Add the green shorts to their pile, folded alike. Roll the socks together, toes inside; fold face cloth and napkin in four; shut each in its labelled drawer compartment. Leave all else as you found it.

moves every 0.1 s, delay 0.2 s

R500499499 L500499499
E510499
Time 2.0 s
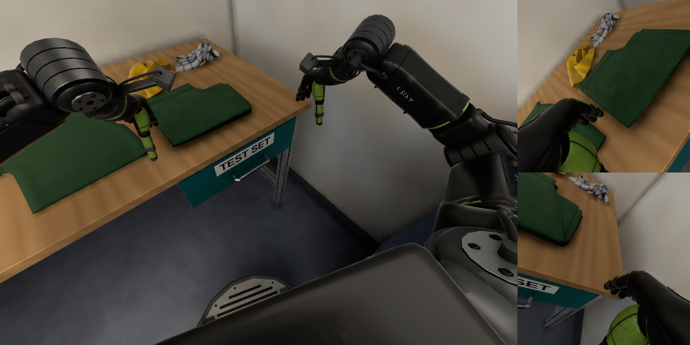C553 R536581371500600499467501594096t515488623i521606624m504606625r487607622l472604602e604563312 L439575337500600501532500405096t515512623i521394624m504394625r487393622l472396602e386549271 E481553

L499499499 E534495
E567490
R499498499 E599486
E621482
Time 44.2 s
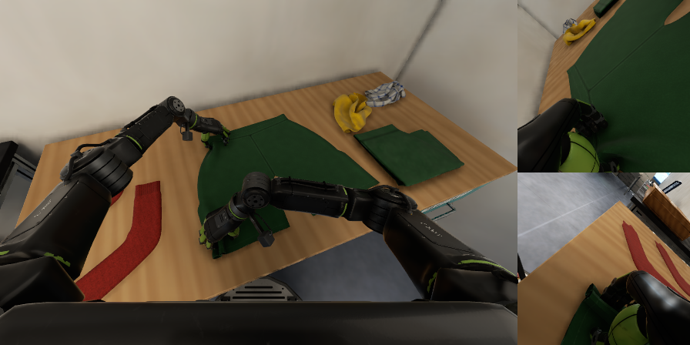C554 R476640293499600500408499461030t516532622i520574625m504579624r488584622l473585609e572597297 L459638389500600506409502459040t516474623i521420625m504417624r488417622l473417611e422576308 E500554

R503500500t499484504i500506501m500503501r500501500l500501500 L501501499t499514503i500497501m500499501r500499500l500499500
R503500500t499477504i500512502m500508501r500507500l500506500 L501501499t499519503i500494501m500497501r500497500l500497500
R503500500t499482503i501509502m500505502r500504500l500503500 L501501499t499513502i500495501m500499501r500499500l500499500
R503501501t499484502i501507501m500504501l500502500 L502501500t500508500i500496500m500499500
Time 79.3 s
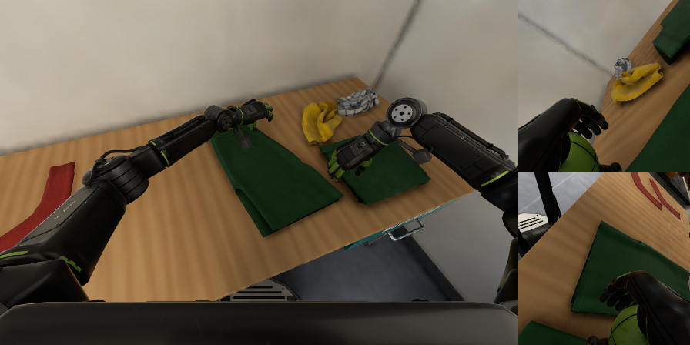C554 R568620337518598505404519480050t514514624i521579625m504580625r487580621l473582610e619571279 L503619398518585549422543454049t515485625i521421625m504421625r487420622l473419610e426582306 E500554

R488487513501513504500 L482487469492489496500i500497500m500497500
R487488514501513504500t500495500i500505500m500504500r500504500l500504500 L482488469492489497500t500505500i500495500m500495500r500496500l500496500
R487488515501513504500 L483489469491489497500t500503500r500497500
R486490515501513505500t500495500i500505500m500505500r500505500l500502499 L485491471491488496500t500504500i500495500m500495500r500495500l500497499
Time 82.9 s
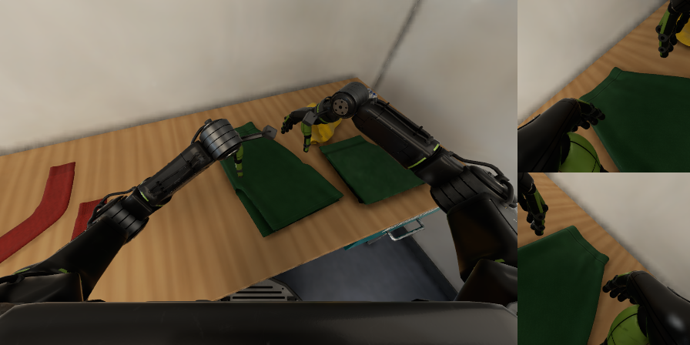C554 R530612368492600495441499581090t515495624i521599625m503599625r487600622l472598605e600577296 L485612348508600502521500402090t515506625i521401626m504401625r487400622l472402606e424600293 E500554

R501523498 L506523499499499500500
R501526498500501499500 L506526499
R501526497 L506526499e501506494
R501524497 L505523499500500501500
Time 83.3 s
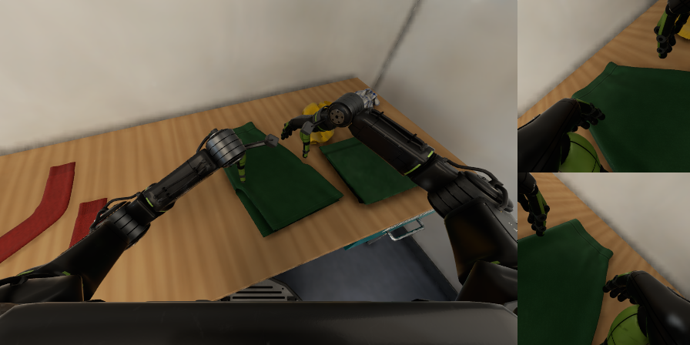C554 R531621368493600495441500581090t515495624i521599625m503599625r488600622l472598605e600580295 L486621348508600501522499402090t515506625i521401626m504401625r487400622l472402606e425603290 E500554

R501520498501500499500 L504519499500499501500
R500515498 L503514498
R499510498 L502510498
R499504498500501500500 L500505499
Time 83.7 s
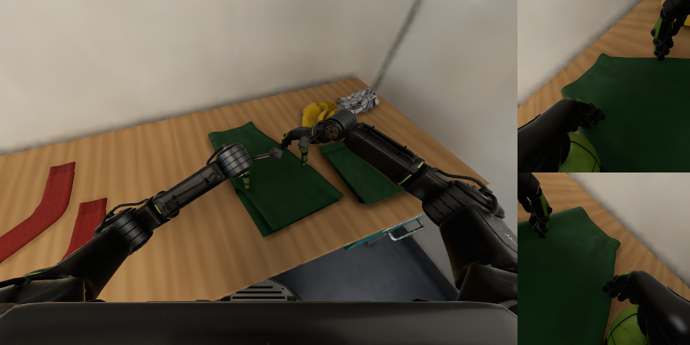C554 R531630367494600495442500581090t515495624i521599625m503599625r488600622l472598605e599585293 L489630348507600500522499403090t515506625i521401626m504401625r487400622l472402606e426605288 E500554

hold
hold
hold
R500500500 L500500499
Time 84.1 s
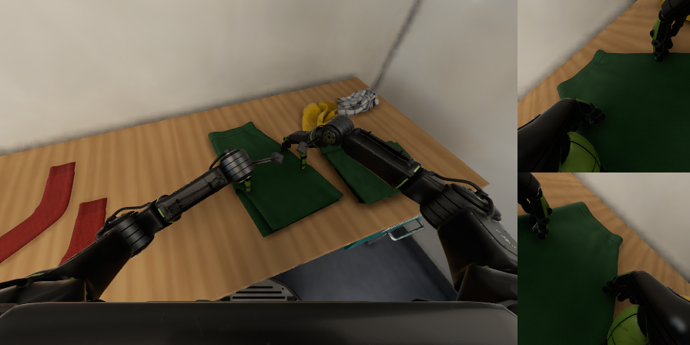C554 R531634367494600496442500582090t515495624i521599625m503599625r488600622l472598605e598586292 L489634348507600500523499403090t515506625i521401626m504401625r487400622l472402606e426606286 E500554

R500501500 L500501499
R499503499 L499503499
R499504499 L499504499
R499505499 L499505499
R500505499 L500505499
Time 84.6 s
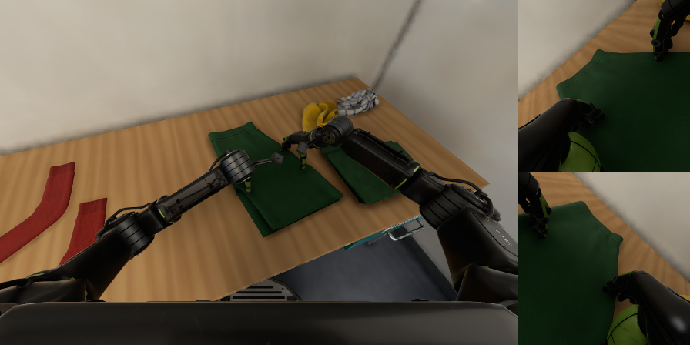C554 R531635367494600496442500582090t515495624i521599625m503599625r488600622l472598605e598586292 L490635348507600500523499403090t515506625i521401626m504401625r487400622l472402606e426606286 E500554

R500504499 L500504499
R499503499 L499503499
R499502499 L499502499
R500501499 L499502499
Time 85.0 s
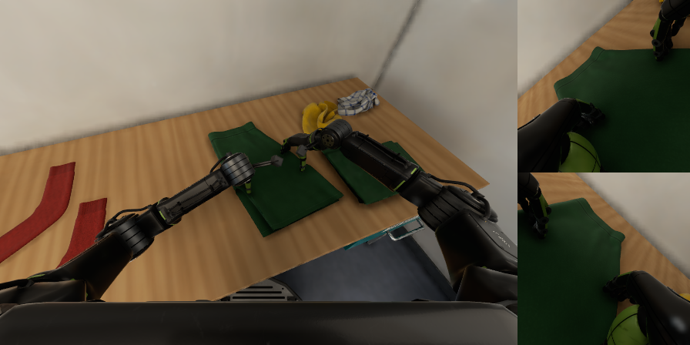C554 R531638367494600496442500582090t515495624i521599625m503599625r488600622l472598605e598587292 L490637348507600500523499403090t515506625i521401626m504401625r487400622l472402606e426607285 E500554

Rm501500500
hold
hold
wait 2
R500500499t501499500
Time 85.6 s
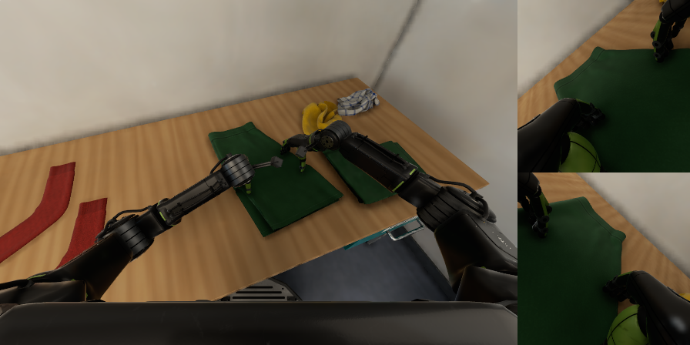C554 R531639367494600496442500582090t515494624i521599625m504600625r488600622l472598605e597588292 L489638348507600501523500403090t515506625i521401626m504401625r487400622l472402606e426607285 E500554

Lt501500500
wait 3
R499501499t500504501i500497501m500498501r500494500l500496502 L499502499498500499500t500496501i500502501m500502501r500506500l500503502
R499502499499500499500t500513502i500493501m500496500 Lt500486502i499506501m500504500
Rt500524502i500487502m500493501 L499502499498500500500t500475502i499512502m500507501
R500502499t501533500i499484501m500490500 Lt501468499i499516501m500510500
Rt501527498i499486500m500491500r500498500l500499500 Lt501474498i500514500m500510500r500502500l500501501
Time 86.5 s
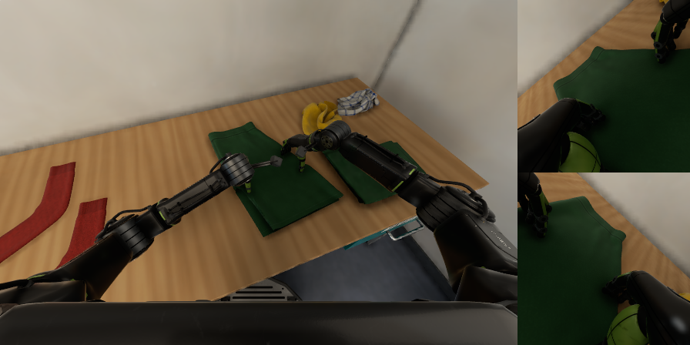C554 R531639367495600496442500582082t515500626i521595626m504599625r488595622l472595607e597588292 L489638348508600501523499403080t515498626i521404626m504402625r487405622l472405607e426607285 E500554

Rt501517498m500493500r500497500l500498501 Lt501485497i500510499m500509500r500503500l500503501
Rt500515494i500484497m500482499r500490500l500493502 Lt500489495i500516497m500517499r500513500l500513502
Rt500507496i500488498m500485499r500492500l500495502 Lt500496497i500512498m500514500r500511500l500510502
Rt499491500i500501500m500496500r500499500l500499500 Lt499511501i500500499m500503501r500503500l499499499
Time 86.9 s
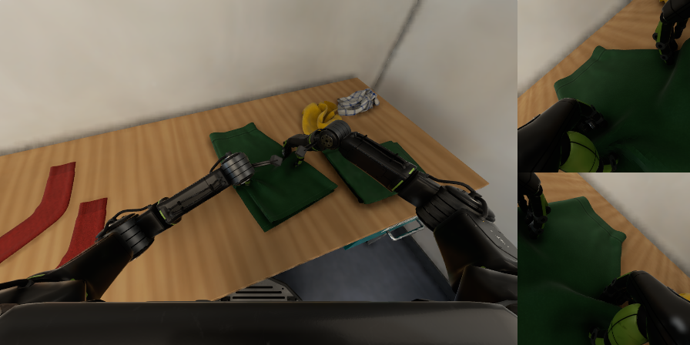C554 R531639367495600495442501582043t516527625i520581626m504589625r488592622l472593608e597587292 L489638349507600500523499403042t516471624i521417627m504411625r487409622l473409608e426607286 E500554

Rt499472503i500518501m500512501r500507500l500505498 Lt499528503i500484501m500489501r500491500l500490498
Rt499469502i501522500m500516501r500509500l500506498 Lt499530502i500481500m500486500r500488500l500489497
Rt499473500i501520499m499514500 Lt499526499i500483499m500486500r500490499
Rt500481498i501514498m499510500 Lt500518498i501489499m500489500r500493499
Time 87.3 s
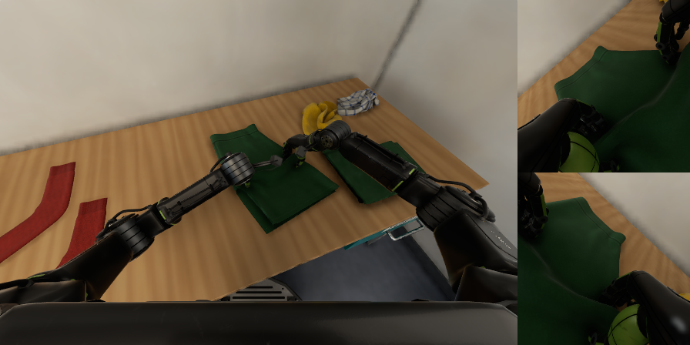C554 R531639367495600496442500582042t516522624i520577626m505582625r488589622l473589609e597588292 L490638348507600500523498403045t516479624i521420626m504418625r487414622l472410609e426607286 E500554

Rt500487498i500508499m499508500 Lt500512498i501492499m499491500l500498499
Ri500501500 Lt500501500r500498500
Rt500507501i500494501m500499500r500494500l500496502 Lt500491502i500503501m500501501r500508500l500502501
Rt501523503i499486502m500493501 Lt501478502i499512502m500507501
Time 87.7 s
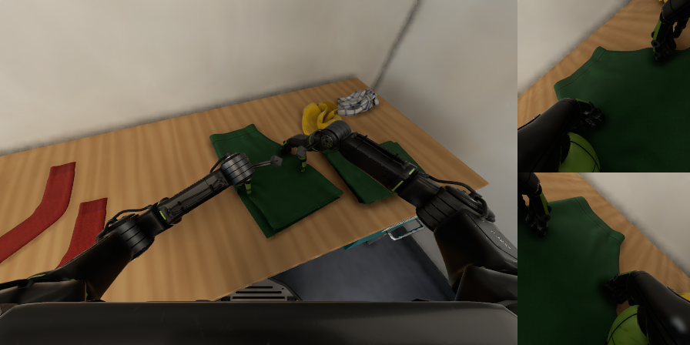C554 R531639368495600496442500582088t515494623i521599624m504595625r488594622l473594607e597588292 L489638348507600500523498403087t515506623i521402625m504406624r487403621l473408608e426607286 E500554

Rt501535500i499482501m500490500 Lt501468500i499518502m500510501
Rt501534498i499483500m500489500r500498500l500498501 Lt501468498i499518501m500510500
Rt501526496i500486499m500490500r500496500l500496501 Lt501476496i500516499m500511500r500505501l500504500
Rt501515496i500486498m500486499r500486500l500486500 Lt501488496i500515497m500513499r500513501l500512500
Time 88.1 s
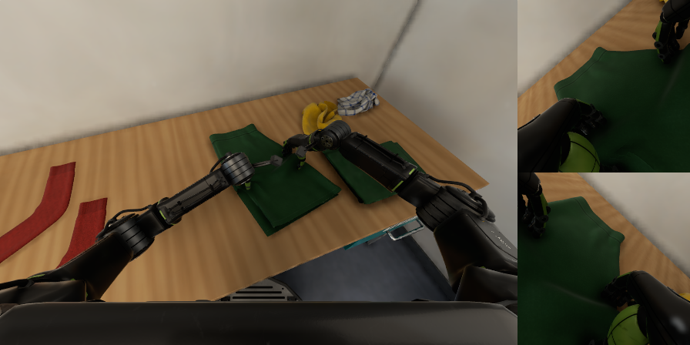C554 R531639368495600496442500582056t516516625i521584626m504588625r488589622l473590609e597588292 L489638349507600500523498403055t516482625i521413627m504412625r487411621l473410609e427607286 E500554

Rt500504498i500491499m500490500r500488500l500489500 Lt500498498i500510498m500509500r500510500l499510500
Rt499489502i500502500m500500501r500497500l499499499 Lt499512502i500499500m500500501r500502500l499501501
Rt499475503i500514501m500510501r500509500l499510500 Lt499524503i500488501m500490501r500492500l500494501
Rt499473503i500516501m500512501r500512500l500511499 Lt499525503i500486501m499488501r500490500l501492500
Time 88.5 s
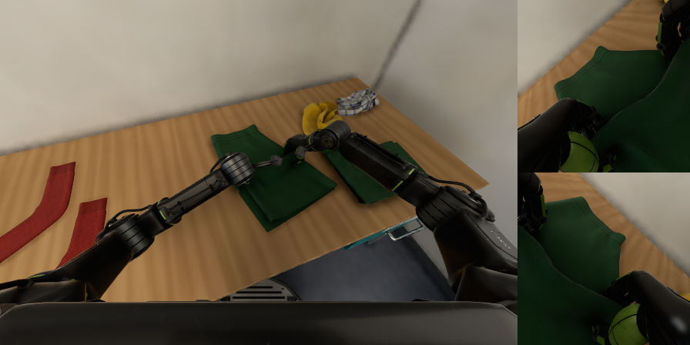C554 R531639367495600495442501582024t516535621i521572625m504576624r488578622l473578610e597588292 L490638348508600500523498403027t517467622i521427625m504424624r487421622l473420609e427607285 E500554

Rt499477501i500515500m500512501 Lt499521500i500487500m499488501r500491500
Rt500484499i501510499m500509500l500502499 Lt499515499i500490499m499491500r500494499l500496499
Rt500489499i501507499
Rl499504499 Lt500501500m500494501r500499500
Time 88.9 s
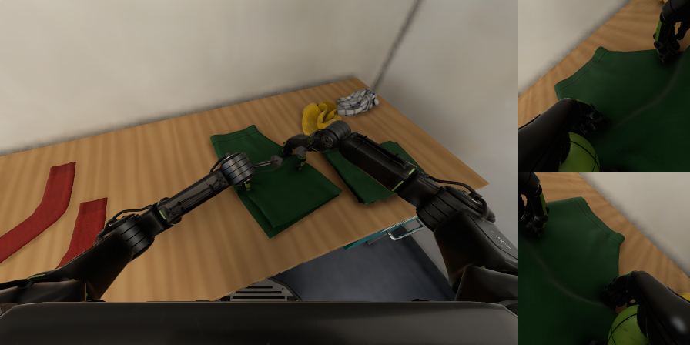C554 R531639368495600496442501582067t515506625i521588626m504587625r488588622l473587610e597588292 L490638348507600500523498403066t515494625i521413626m504414625r487411622l473412609e426607286 E500554

Rt500506501i500497501m500499501r500495500l499499499 Lt501492501i500503501m500500501r500507500l500504500
Rt501522500i499488500m500494500 Lt501479500i500511501m500505501l500505500
Rt502534497i499482500m500491500 Lt502469497i500517500m500508500r500506500
Rt502533495i499482499m500490499r500498500l500499500 Lt502469495i500518498m500510499r500504500l500502500
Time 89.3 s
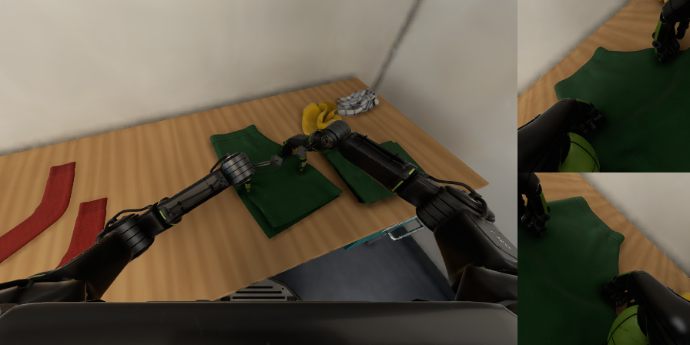C554 R531639368495600496442500582073t515502624i521590625m504589625r488586622l473586610e597588292 L489638348507600500523498403069t515495625i521410625m504412625r487413621l473413609e426607286 E500554

Rt501524494i500484498m500488499r500491500l500492500 Li500516498m500512499r500509500l500508500
Rt500508499m500489500r500487500l500487500 Lt500494499m500511500r500512500l500512500
Rt499499500i500494499m500493500r500490500l500491500 Lt499502501i500504500r500509500l500509500
Rt499488503i500504501m500501501r499500500l500501500 Lt499512503i500496501m500499501r500500501l500499500
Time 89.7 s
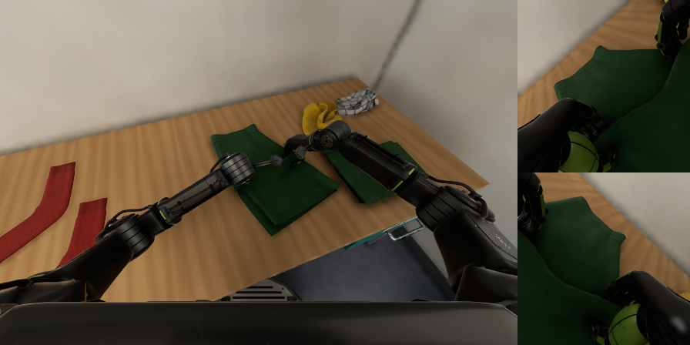C554 R531639367495600495442501582026t517535621i521573625m504578624r488582622l473583609e597588292 L489638348507600500523498403025t517464621i521428624m504421624r487420621l473418609e427607285 E500554

Rt499478504i500512502m500508502r500509500l500509500 Lt498521503i500488501m500493501r500491500l500491500
Rt499477503i500514501m500510501r500510500l501507500 Lt499522502i500486501m500491501r500489500l501492500
Rt499481501i500513500m499510501l500505500 Lt499518501i500488501m500491501r500491500l500495500
Rt499486500i500510500m499508501l500503500 Lt500513500i500491500m500493501r500494500l500497500
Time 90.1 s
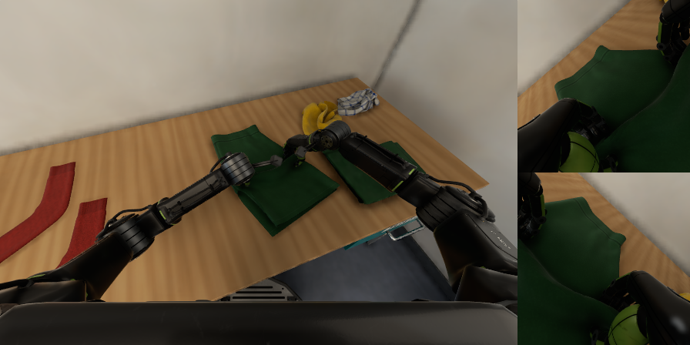C554 R531639367495600495442501582031t516527623i521572625m504575624r487576622l473579609e597588292 L490638348508600500523498403033t516474623i521428625m504425625r487424622l472422609e427607285 E500554

Rt500490500i500507500 Lt500509500m500494501
Rt500494500 Li500495500
Rt500507500i500498500m500500501r500495500l500495500 Lt500493500i500501500m500500501r500506500l500505500
Rt501521499i500490500m500496500 Lt501480499i500508500m500503500r500507500
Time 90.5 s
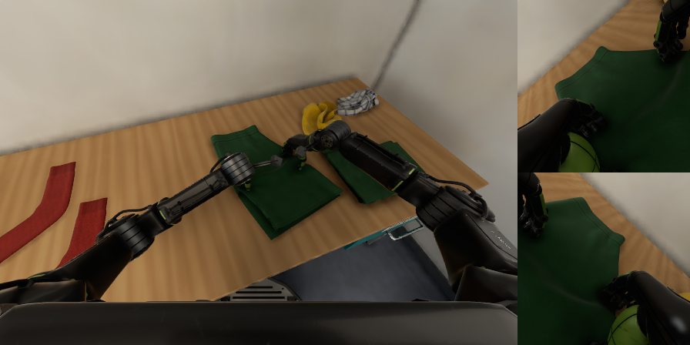C554 R531639368495600496442501582063t515506624i521586625m504583625r487583622l473585609e597588292 L489638348507600500523498403062t515494624i521416625m504418625r487415622l473415609e426607286 E500554

Rt502532495i500485499m500493499 Lt502469496i500514499m500506500
Rt502532493i500483498m500492499 Lt502469493i500517498m500508499r500504500l500502500
Rt501521495i500487498m500491499r500495500l500495500 Lt501481495i500514498m500509499r500507500l500506500
Rt500504500i500493500m500493500r500492500l500492500 Lt500496499i500507499m500508500r500509500l500509500
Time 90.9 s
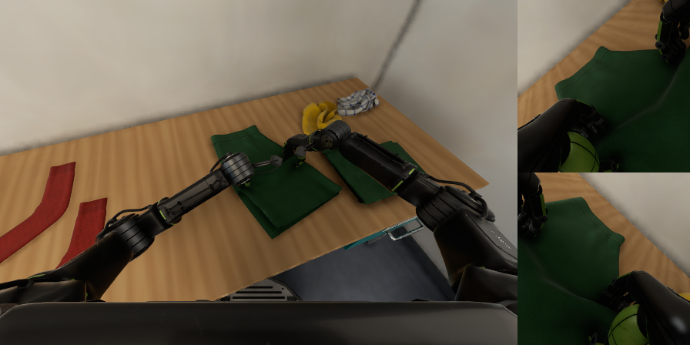C554 R531639367495600496442501582033t516529622i521575625m504578624r487578622l473580609e597588292 L489638348507600500523498403033t516471623i521424625m505422624r487421622l472420609e427607286 E500554

Rt500496502i500498500m500496500r500494500l500494500 Lt499504502i500502500m500505500r500506500l500506500
Rt499488504i500503501m500501501r500500499l499500500 Lt499512504i500495501m499500501r500500501l500499500
Rt499481504i500508501m500504501r500505500l500505500 Lt498519504i500491501m499495501r500494500l500494500
Rt499481503i500509501m500505501r500506500l500506500 Lt499519503i500490501m500494501r500493500l500493500
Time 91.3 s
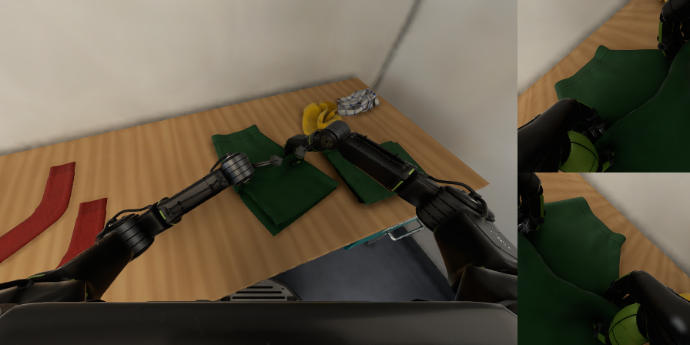C554 R531639367495600495442501582017t516538621i521567624m504572624r487571622l473573609e597588292 L489638348507600500523498403016t517463621i521434624m505429624r488429622l472428609e427607285 E500554

Rt499483501i500509501m500505501 Lt499516502i500491501m500494501r500494499
Rt499487500i500507500m500504501l500502500 Lt499512501i501493501m500495501r500496500
Rt499491500i500506500m500503501 Li501495501r500497500
Rt500494500m500503501 Lt500505500r500499500
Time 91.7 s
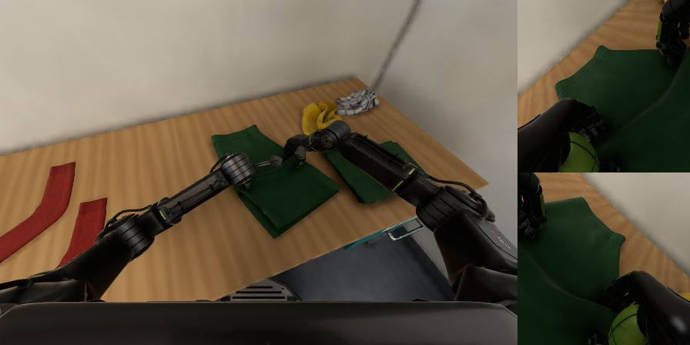C554 R531639367495600495442501582043t515518624i521576625m504576625r487577622l473579609e597588292 L489638348507600500523498403044t515483624i521424625m504424624r488423621l472421609e426607286 E500554

Rt501506500i500498500m500501500r500495500l500495500 Lt501493499i500501500m500499501r500506500l500505500
Rt501519498i500491500m500497500 Lt501482498i500506499m500502500
Rt502530494i500486498m500494499 Lt502472494i499512498m500505499
Rt502530492i500484497m500492499r500498500l500498500 Lt502472492i499514497m500507499r500502500l500502500
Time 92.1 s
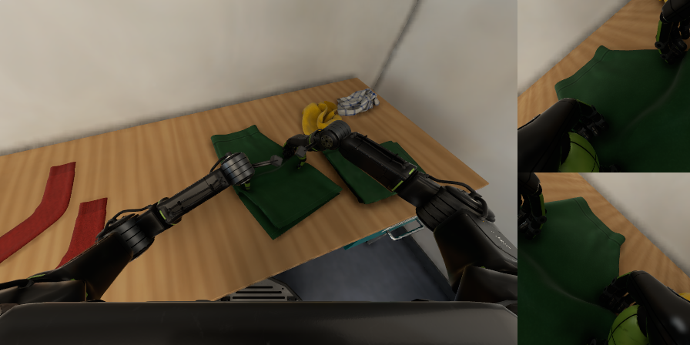C554 R531639367495600495442501582047t515515624i521578625m504577624r487575622l473577609e597588292 L489638348507600500523498403046t515484624i521423625m504424625r488424621l472423609e426607286 E500554

Rt501517496i500489498m500493499r500496500l500496500 Lt501486497i500509499r500504500l500503500
Rt500501501i500496500m500495500r500494500l500494500 Lt500500501i500503500r500505500l500505500
Rt499494503i500499501m500497501r500494500l500494500 Lt499507504i500499501m500503501r500506500l500506500
Rt499493503r500495500l500495500 Lt499508503i500499501r500505500l500505500
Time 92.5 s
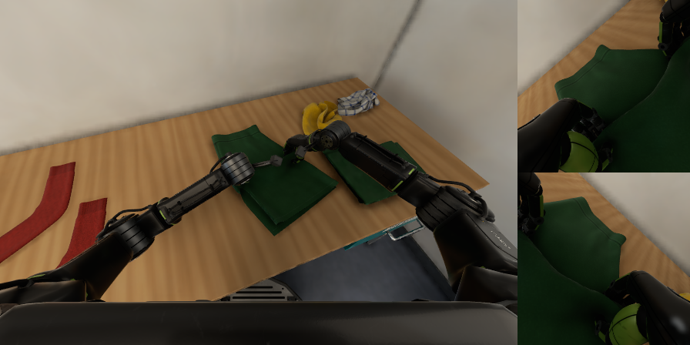C554 R531639367495600495442501582010t517542619i521565624m504570624r487570622l473572609e597588292 L489638348507600500523498403010t517458619i521435623m504429624r488430621l472427609e427607285 E500554

Rt499494502r500496500l500496500 L500501498t499507502i500498501
Rt500495502i500501501r500497500 Lt499505502r500503500l500502500
Rt500496501l500498500 Lt500504502
Rt500496501r500498500 Lt500504501i500498501
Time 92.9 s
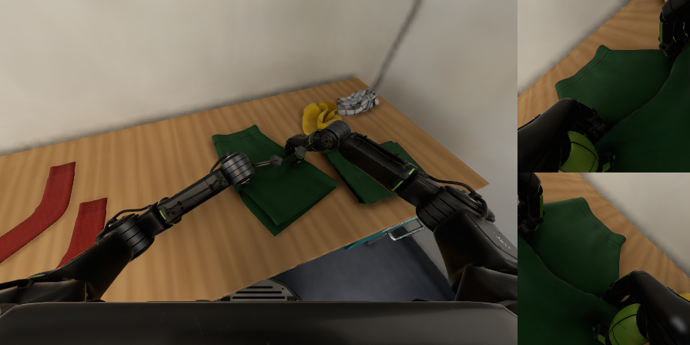C554 R531639367495600496442501582016t515535622i521565624m504568625r487565622l473566609e597588292 L489638348507600500523498403018t516466622i521435624m504430624r488435621l472433609e427607285 E500554

Rl500498500 Ll500502500
Rt500497501 Lr500501500
Ri500501500
Rt500496501i500502500m500500501r500502500l499502500 Lt500503500i500498500r500499500l500498500
Rt500493501i500505501m500502501r500507500l499507500 Lt500506501i501495501m500499501r500494500l500493500
Rt500491501i500508501m500505501r500509500l500510500 Lt500508501i501493501m500497501r500490500l501490500
Rt500491500i500507500m500505500r500509500l500510500 Lt500508501m500496501r500491500l501491500
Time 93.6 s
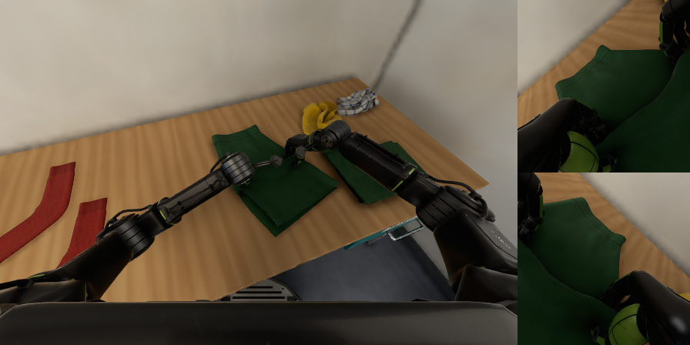C554 R531639367495600496442501582021t515530624i521565625m504568625r487562622l473564609e597588292 L490638348507600500523498403023t515471624i520434625m504430625r488437622l472435609e427607286 E500554

Rt499492500i500507500m500505500r500506500 Lt500507500i500494500
Rt499494500m499504500 Li500494500
Rt500495500i500504500 Lt499504500m499497501
Rt500499500i500501500m500500501r500498500l500498500 Lt499500500i500499500m499500500r500501500l500502500
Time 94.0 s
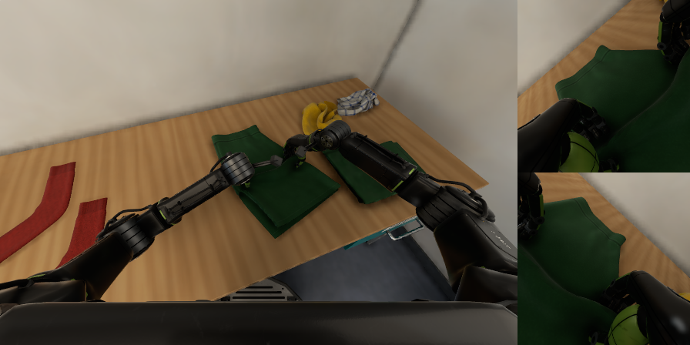C554 R531639367495600495442501582036t515521624i521572625m504572625r487573622l472575609e597588292 L490638348507600500523498403036t515479624i521429625m504428625r488427621l473424609e427607286 E500554

Rt501508499i500497499r500495500l500495500 Lt500493499i500503500r500506500l500506500
Rt501519497i500492499m500497500 Lt501484497i500508499m500503500
Rt502528492i500487497m500494498 Lt502476494i500512498m500505499
Rt502526491i500486497m500493498r500498500l500498500 Lt502477493i500513497m500506499r500502500l500502500
Rt502516494m500493499r500496500l500496500 Lt501485495i499510497m500506499r500503500l500503500
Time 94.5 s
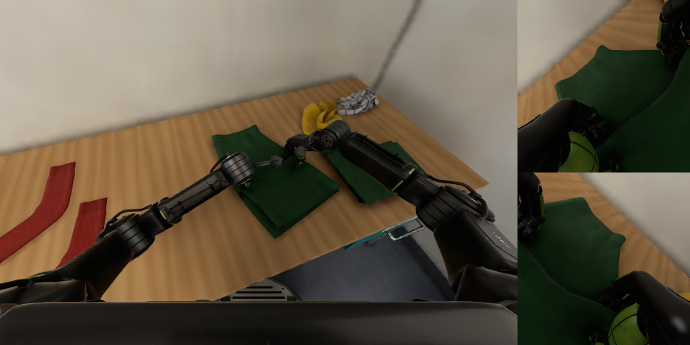C554 R531639367495600495442501582029t515527623i521570624m504572625r487570622l472572609e597588292 L490638348507600500523498403030t515474623i521429625m504429624r488431621l473429609e427607286 E500554

Rt500505499i500494499r500496500l500496500 Lt500495499i500505499m500505500r500504500l500505500
Rt500503500m500496500r500496500l500496500 Lt500501502i500502500r500504500l500505500
Rt500505499i499493499m500496500r500496500l500497500 Li500502500m500503500r500503500
Rm500495500l500497500 Lt500500501i500503500m500504500r500503500l500503500
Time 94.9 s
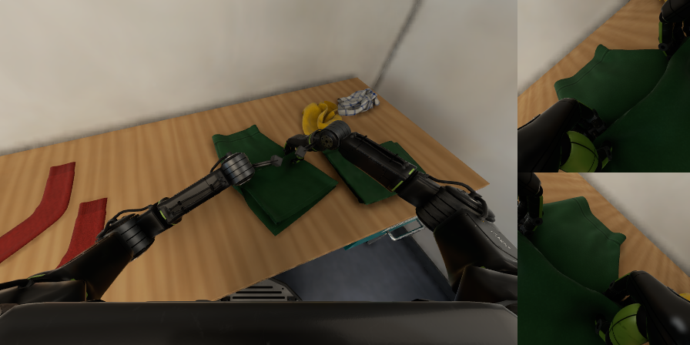C554 R531639367495600495442501582007t517543619i521563623m504567624r487566622l472568609e597588292 L490638348507600500523498403004t517456619i521440623m504434624r488435621l473433610e427607285 E500554

Rt500508497i499492498m500495499 Lt500498500i500504500r500503500l500503500
Rt501515494i500488497m500493498r500498499l500498500 Lt500494498i500506499m500505499r500503500
Rt501516493i500488496m500493497 Lt500493497i500507498m500505499r500503500l500502500
Rt502517493i500487496m500492498r500498500l500498500 Lt501488495i499509497m500506499l500502500
